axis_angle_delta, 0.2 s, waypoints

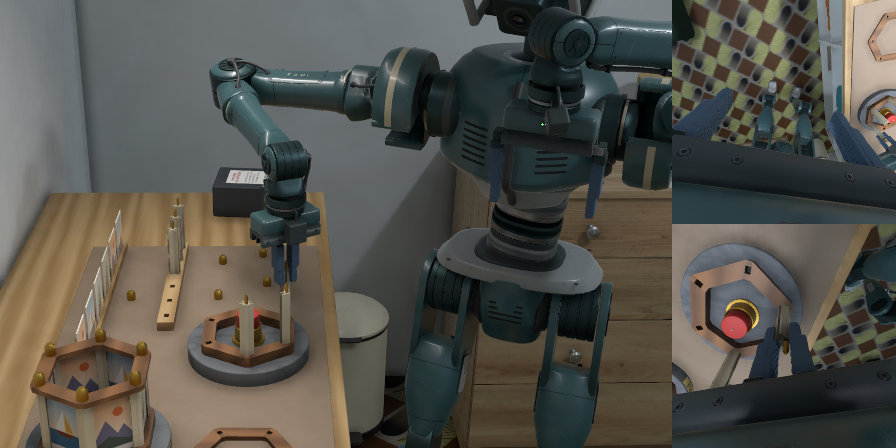R 294 -334 141, 0 0 -100, -82 57 0, 14. L 486 113 439, 0 0 -100, 0 -100 0, 110. Base. Camera 1663 298 934, -84 -33 -42, -38 93 2

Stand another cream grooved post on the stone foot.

right position: 0.0 0.0 -0.3; rotation: 0.04 0.03 1.00 0.5; gripper: 1.1
base: 0.0 0.0 0.0
